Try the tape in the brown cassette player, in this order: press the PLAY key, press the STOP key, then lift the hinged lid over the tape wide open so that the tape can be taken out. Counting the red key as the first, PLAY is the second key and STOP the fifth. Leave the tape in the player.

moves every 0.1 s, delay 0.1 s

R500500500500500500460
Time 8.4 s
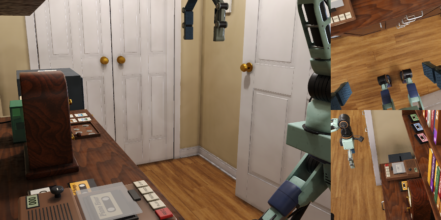C513 R525505459500600500459500591138e601462493

R498503494500500501460
R495508485499500502460
R492515473498500504460
R488521464497500506460
R486525458497500507460
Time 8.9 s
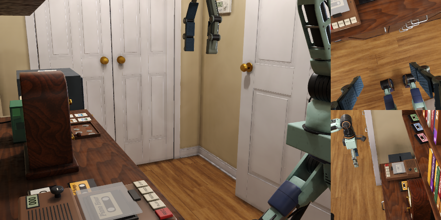C513 R522510450496600498459500591092e601462491

R486525458497500507460
R486525458497500507460
R485526457496500508460
R485527458496500508460
R486527459496500508500
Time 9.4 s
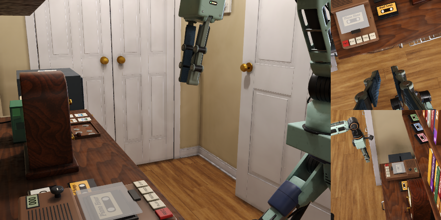C513 R514524427483598493460500591019e598466483

R486528459496500508500
R485530459496500508500
R484530460496500508500
R485530462496500507500
R486532464496500507500
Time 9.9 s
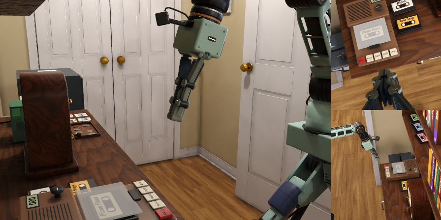C513 R506541405471595487460500592000e594473473

R485535466497500508500
R486535471497500508500
R488532478497500506500
R491526486497500505500
R493521492498500504500
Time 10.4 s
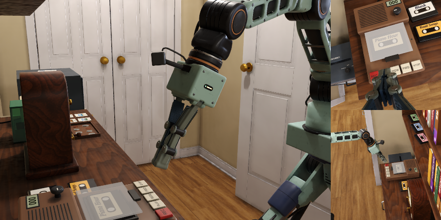C513 R499559390460590483460500592000e590481463

R496513497
R498505500499500501500
hold
R500499500
hold
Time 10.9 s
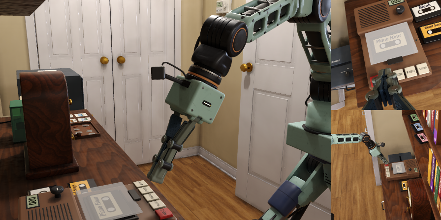C513 R498563388457588481460500592000e590483461

R500508498
R499520496
R498525496500499500500
R499519498
R500511500
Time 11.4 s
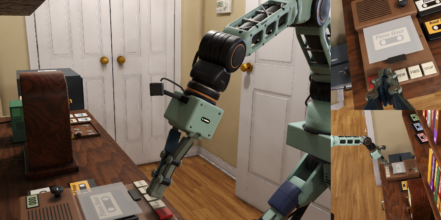C513 R497571387457588481459500591000e589485459

R500508500
R500506500
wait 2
R500501500
hold
R500497500
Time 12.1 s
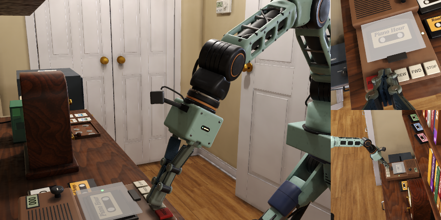C513 R497574387457588481459500591000e588486459

R500491500
R498487506
R494486515
R487490527500501500500
R482495538
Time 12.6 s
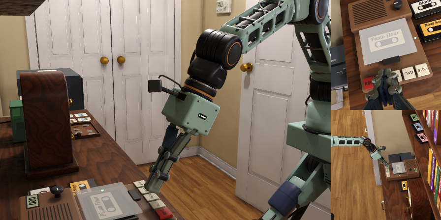C513 R496569392457588481459500591000e589484461

R482500540
R486506533
R490510521
R495512509
R499512503
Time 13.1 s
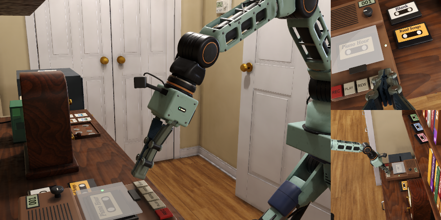C513 R488571408457588481460500592000e586480471

R500510501
R500506500
hold
hold
R500495499
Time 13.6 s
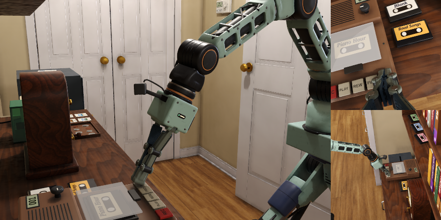C513 R488574408457588481460500592000e585481470

R500488498500500500540
R502484491498499505540
R505486482496499510540
R508491474494500514540
R509497471493501514538
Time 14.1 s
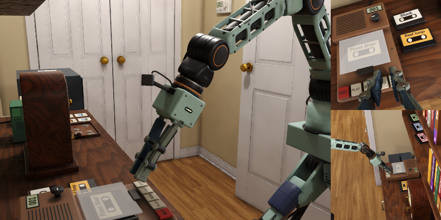C513 R489568403448582477459500591025e589478469

R508502475494500512500
R507505481496500509500
R503503491498500505500
R501501497
hold
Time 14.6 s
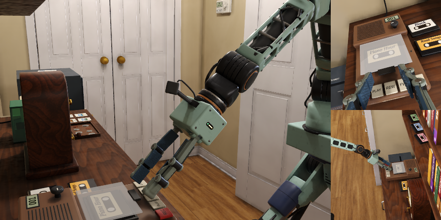C513 R493569393436571471459500591056e600478459

hold
R496505499
R493509499
R493509499
R495504498
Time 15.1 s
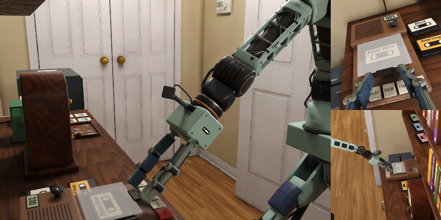C513 R491572393436571471459500591056e599479458

hold
hold
R500500500500500500479
hold
hold
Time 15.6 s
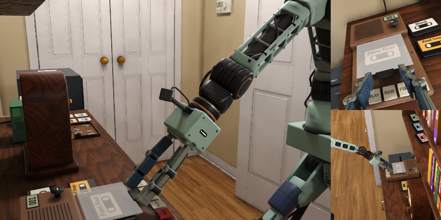C513 R490573392436571471459500591053e598481458

hold
hold
hold
R500500502500501500493
hold
hold
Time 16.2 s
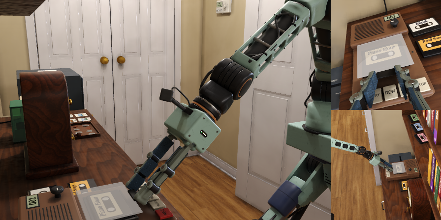C513 R490573392435571471460500591039e598481457

hold
R500500502500500500504
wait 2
R500496501
R499490500
R498482499
R496477498
R492474497
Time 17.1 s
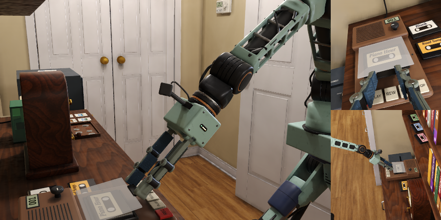C513 R489569392436571471459500591040e598479459

R489472495
R484471493499500502500
R480473491
R476476489
R474480488
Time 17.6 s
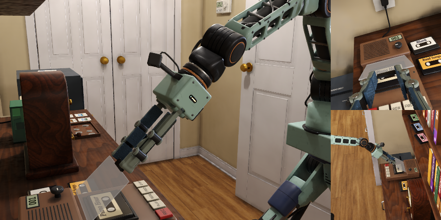C513 R483554389435570471460500592040e594480462

R474485488
R474489488
R475493488
R477496489499500502500
R483498492
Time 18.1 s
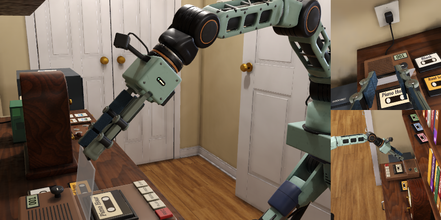C513 R469546383435571471460500591040e582493459

R489499494
R495499497
hold
hold
R500499499500500500516
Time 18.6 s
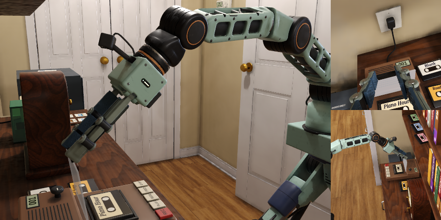C513 R463546380434570471460500592039e577501457

hold
hold
hold
hold
hold
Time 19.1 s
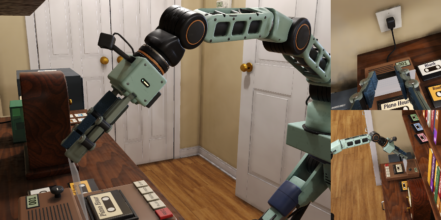C513 R463546380434570471460500592041e577501456

hold
hold
R501499501500500500540
R506494504500500500540
R514488507500500500540
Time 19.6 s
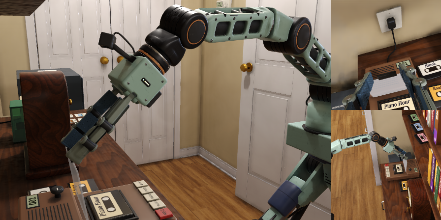C513 R463546380434570471460500592061e577501457

R523481510500500500540
R529479513500500500540
R533479515500500500537
R532482515
R527487512
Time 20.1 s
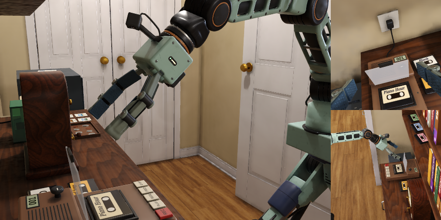C513 R476537386434569471460500591128e590482463

R519492509
R509497505
R503499501
hold
hold
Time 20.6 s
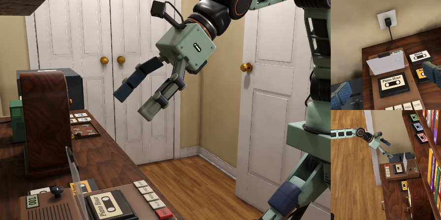C513 R485532390434569471460500591137e598474467

hold
hold
hold
hold
hold
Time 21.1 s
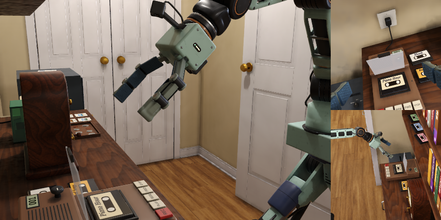C513 R485532390434569471460500591137e598474467

hold
hold
hold
hold
hold
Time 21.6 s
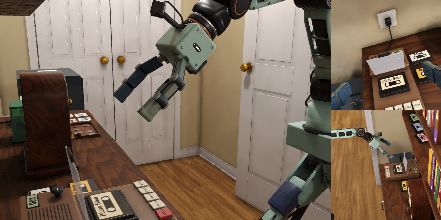C513 R485532390434569471460500591137e598474467

done
